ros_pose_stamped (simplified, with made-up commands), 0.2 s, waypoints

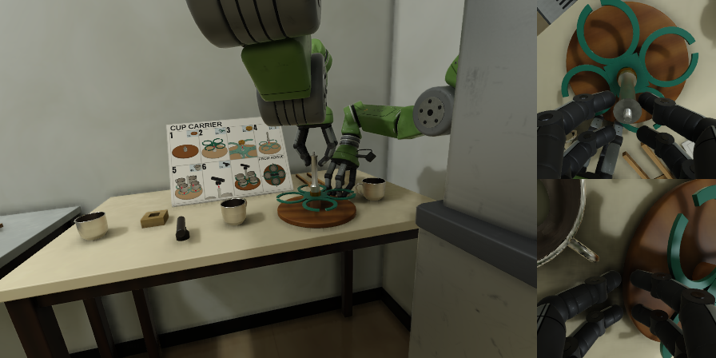R 468 -72 822, -23 39 -89, -46 76 46, 7, tips 18 -12 146, 18 12 147, -18 12 147, -18 -11 147. L 422 13 944, 0 0 -100, 62 79 0, 20, tips 18 18 146, 18 -18 146, -18 -18 146, -18 18 147. Base. Camera -211 277 1080, 95 -19 -26, -22 -97 -8
right_pose: {position: {x: 0.4679, y: -0.0715, z: 0.8223}, orientation: {x: 0.263, y: -0.935, z: -0.228, w: 0.061}}
right_gripper: {position: 0.0075}
right_thumb: {thumb_x: 0.0184, thumb_y: -0.0119, thumb_z: 0.1465}
right_index: {index_x: 0.0184, index_y: 0.0115, index_z: 0.1465}
right_middle: {middle_x: -0.0184, middle_y: 0.0120, middle_z: 0.1468}
right_ring: {ring_x: -0.0184, ring_y: -0.0114, ring_z: 0.1468}
left_pose: {position: {x: 0.4220, y: 0.0132, z: 0.9436}, orientation: {x: -0.327, y: -0.945, z: 0.002, w: 0.001}}
left_gripper: {position: 0.0201}
left_thumb: {thumb_x: 0.0183, thumb_y: 0.0180, thumb_z: 0.1463}
left_index: {index_x: 0.0184, index_y: -0.0181, index_z: 0.1463}
left_middle: {middle_x: -0.0184, middle_y: -0.0177, middle_z: 0.1463}
left_ring: {ring_x: -0.0184, ring_y: 0.0182, ring_z: 0.1467}
base: {forward: 0.0000, left: 0.0000, turn_left: 0.000}

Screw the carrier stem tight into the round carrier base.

right_pose: {position: {x: 0.4671, y: -0.0719, z: 0.8186}, orientation: {x: 0.264, y: -0.936, z: -0.226, w: 0.060}}
right_gripper: {position: 0.0041}
right_thumb: {thumb_x: 0.0184, thumb_y: -0.0120, thumb_z: 0.1463}
right_index: {index_x: 0.0184, index_y: 0.0077, index_z: 0.1458}
right_middle: {middle_x: -0.0184, middle_y: 0.0116, middle_z: 0.1463}
right_ring: {ring_x: -0.0184, ring_y: -0.0110, ring_z: 0.1460}
left_pose: {position: {x: 0.4257, y: 0.0218, z: 0.9430}, orientation: {x: -0.076, y: -0.997, z: 0.002, w: 0.001}}
left_thumb: {thumb_x: 0.0183, thumb_y: 0.0180, thumb_z: 0.1461}
left_index: {index_x: 0.0184, index_y: -0.0176, index_z: 0.1461}
left_middle: {middle_x: -0.0184, middle_y: -0.0179, middle_z: 0.1461}
left_ring: {ring_x: -0.0184, ring_y: 0.0177, ring_z: 0.1460}
base: {forward: 0.0000, left: 0.0002, turn_left: 0.000}
